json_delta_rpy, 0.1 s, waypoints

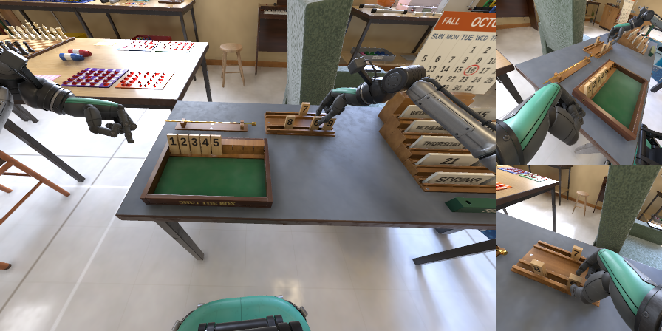R 675 -295 62, 3 41 -91, 99 -10 -1, 12, tips 15 28 124, 15 66 125, 6 43 74, -10 40 66, -21 39 59. L 573 272 84, -53 -48 -70, -75 65 13, 0, tips 21 -44 81, 18 -48 125, 6 -43 74, -10 -40 66, -22 -39 60. Base. Head -5 33. Camera 220 -8 386, 63 -7 -77, -8 -100 3

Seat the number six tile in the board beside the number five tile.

{"right": {"position": {"x": 0.0, "y": 0.5, "z": -4.8}, "rotation": {"roll": -0.1, "pitch": 0.0, "yaw": 0.0}, "grip": 0.06, "thumb": {"thumb_x": 0.0, "thumb_y": 3.4, "thumb_z": 0.0}, "index": {"index_x": 0.0, "index_y": -5.6, "index_z": 0.0}, "middle": {"middle_x": -0.1, "middle_y": 0.1, "middle_z": 0.2}, "ring": {"ring_x": -0.1, "ring_y": 0.1, "ring_z": 0.0}, "little": {"little_x": 0.3, "little_y": -0.1, "little_z": 0.0}}, "left": {"position": {"x": -0.6, "y": -0.4, "z": 0.5}, "rotation": {"roll": -0.3, "pitch": 0.0, "yaw": 0.6}, "thumb": {"thumb_x": 0.4, "thumb_y": -0.3, "thumb_z": 0.1}, "index": {"index_x": -0.4, "index_y": 0.0, "index_z": -0.5}, "middle": {"middle_x": 0.0, "middle_y": 0.0, "middle_z": -0.1}, "ring": {"ring_x": 0.0, "ring_y": 0.0, "ring_z": -0.1}, "little": {"little_x": 0.0, "little_y": 0.0, "little_z": -0.1}}, "base": {"forward": 0.2, "left": 0.8, "turn_left": 0.0}, "head": {"pan": 0.4, "tilt": -0.2}}
